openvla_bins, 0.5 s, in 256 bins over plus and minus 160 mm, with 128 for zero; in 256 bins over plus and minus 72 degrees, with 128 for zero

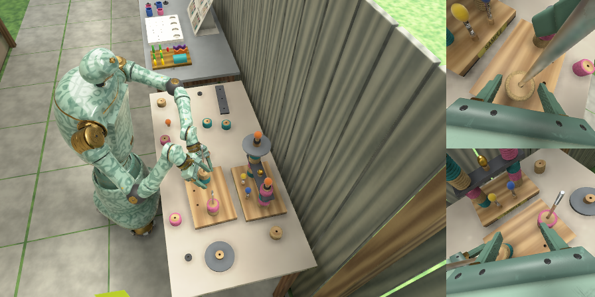R -77 133 1338, 63 55 55, -16 78 -61, 78. L -95 118 1462, 33 91 26, -86 40 -32, 74. Base. Camera 1309, 0 -62 -79

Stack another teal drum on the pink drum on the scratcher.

88 118 151 128 122 126 182 89 74 140 128 139 141 182 128 128 128
